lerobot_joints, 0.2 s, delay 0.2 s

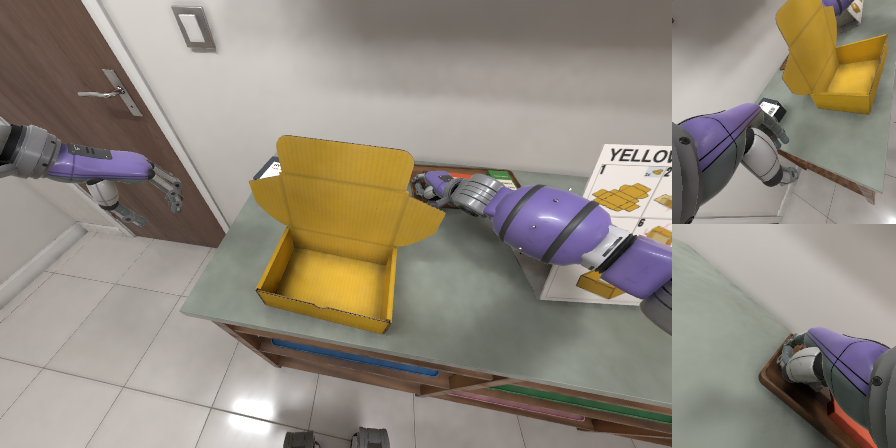R joints 78 51 -70 86 25 -36 55, 646 -259 855, 30 2 -95, 95 8 30, 0, tips 32 78 94, 28 109 122, 5 41 64, -10 37 58. L joints 64 86 -34 112 106 -63 -28, 433 320 1023, 0 0 -100, -64 76 0, 39, tips 15 -20 124, 21 -74 125, 4 -74 125, -13 -75 122. Torso joints 437. Base. Head 0 50. Camera 160 0 1316, 64 0 -77, 0 -100 0
{"right_j1.pos": 78.0, "right_j2.pos": 51.1, "right_j3.pos": -70.4, "right_j4.pos": 86.5, "right_j5.pos": 24.9, "right_j6.pos": -35.8, "right_j7.pos": 54.9, "right_grip.pos": 0, "right_thumb_x.pos": 32.4, "right_thumb_y.pos": 77.7, "right_thumb_z.pos": 94.1, "right_index_x.pos": 27.8, "right_index_y.pos": 109.1, "right_index_z.pos": 121.7, "right_middle_x.pos": 5.5, "right_middle_y.pos": 40.7, "right_middle_z.pos": 63.7, "right_ring_x.pos": -10.3, "right_ring_y.pos": 37.4, "right_ring_z.pos": 58.4, "left_j1.pos": 64.4, "left_j2.pos": 86.0, "left_j3.pos": -33.8, "left_j4.pos": 112.4, "left_j5.pos": 105.9, "left_j6.pos": -62.8, "left_j7.pos": -28.4, "left_grip.pos": 41, "left_thumb_x.pos": 14.7, "left_thumb_y.pos": -19.8, "left_thumb_z.pos": 124.3, "left_index_x.pos": 21.5, "left_index_y.pos": -74.4, "left_index_z.pos": 125.3, "left_middle_x.pos": 3.9, "left_middle_y.pos": -74.1, "left_middle_z.pos": 125.2, "left_ring_x.pos": -12.7, "left_ring_y.pos": -74.7, "left_ring_z.pos": 121.7, "t1.pos": 437.3, "forward.pos": 0.0, "left.pos": 0.0, "turn_left.pos": 0.0, "pan.pos": 0.0, "tilt.pos": 50.1}

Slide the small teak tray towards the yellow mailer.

{"right_j1.pos": 88.3, "right_j2.pos": 47.6, "right_j3.pos": -84.5, "right_j4.pos": 77.3, "right_j5.pos": 49.1, "right_j6.pos": -18.7, "right_j7.pos": 30.5, "right_grip.pos": 0, "right_thumb_x.pos": 33.0, "right_thumb_y.pos": 77.9, "right_thumb_z.pos": 94.1, "right_index_x.pos": 30.8, "right_index_y.pos": 107.3, "right_index_z.pos": 122.3, "right_middle_x.pos": 5.5, "right_middle_y.pos": 39.7, "right_middle_z.pos": 63.8, "right_ring_x.pos": -10.2, "right_ring_y.pos": 37.4, "right_ring_z.pos": 58.3, "left_j1.pos": 64.5, "left_j2.pos": 85.9, "left_j3.pos": -33.8, "left_j4.pos": 112.2, "left_j5.pos": 105.9, "left_j6.pos": -63.0, "left_j7.pos": -28.4, "left_grip.pos": 41, "left_thumb_x.pos": 14.9, "left_thumb_y.pos": -20.3, "left_thumb_z.pos": 124.4, "left_index_x.pos": 21.5, "left_index_y.pos": -74.4, "left_index_z.pos": 125.2, "left_middle_x.pos": 3.9, "left_middle_y.pos": -73.4, "left_middle_z.pos": 125.4, "left_ring_x.pos": -12.7, "left_ring_y.pos": -74.8, "left_ring_z.pos": 121.7, "t1.pos": 437.1, "forward.pos": -0.2, "left.pos": 0.0, "turn_left.pos": 0.0, "pan.pos": 0.0, "tilt.pos": 50.0}
